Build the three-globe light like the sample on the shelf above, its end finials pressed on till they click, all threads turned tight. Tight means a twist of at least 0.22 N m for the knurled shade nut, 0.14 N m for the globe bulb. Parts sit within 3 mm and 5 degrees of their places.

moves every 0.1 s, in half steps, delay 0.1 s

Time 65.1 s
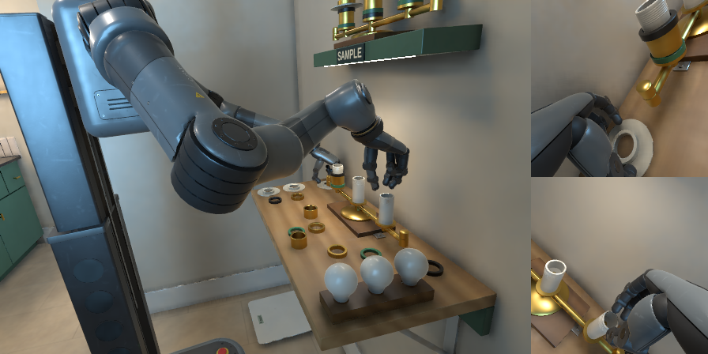C519 R561564412500600500594500535021t517528624i525566625m506565625r487540567e483523331 L549603516500600500405500530038t517491615i527417616m506456575r487460566e444523531

L500510500t500495495i500504496
L500508500t500495497i500504498
L500506500t500495499i500504500
L500504500t500495500i500505500
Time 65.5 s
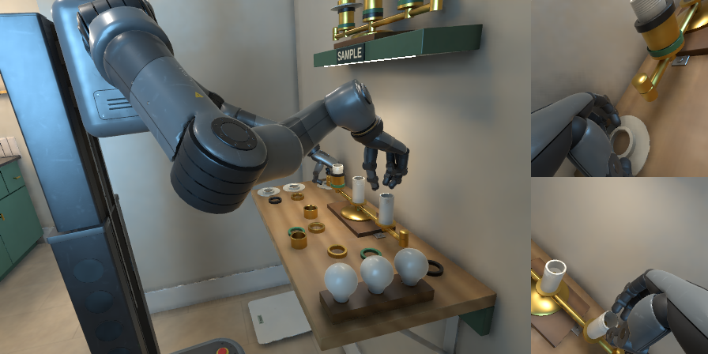C519 R561564412500600500594500535021t517528624i525566625m506565625r487540567e483523331 L549606516500600500405500530029t517485608i527423609m506456575r487460566e444523530

L500506500t500501500i500505500
Lt500500499i500501500
Lt500497500i500502499m500500499r500500499
Lt501494499i500504498m500500497r500500497
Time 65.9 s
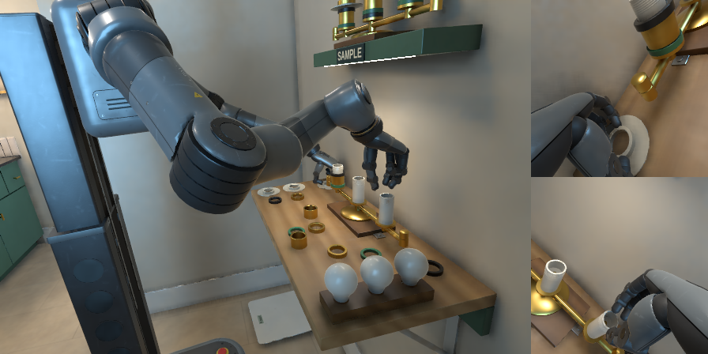C519 R561564411500600500594500535021t517528624i525566625m506565625r487540567e483523331 L549606516500600500405500530026t517483607i526427609m506456575r487460566e445523530

L498502499t501494499i500505498
L498494499t501494499i500506498m500500497r500500497
L500478500m500500497r500500497
L500462500m500500497
